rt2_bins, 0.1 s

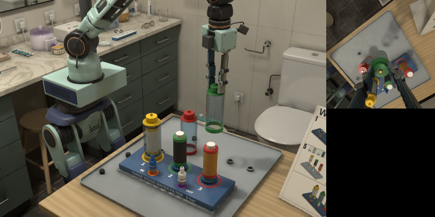R 616 28 294, 0 0 -100, 95 -32 0, 36. Base. Camera 1167 -946 794, -55 70 -47, 79 61 -2

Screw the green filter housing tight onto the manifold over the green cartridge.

0 126 113 138 128 129 160 202 128 128 128
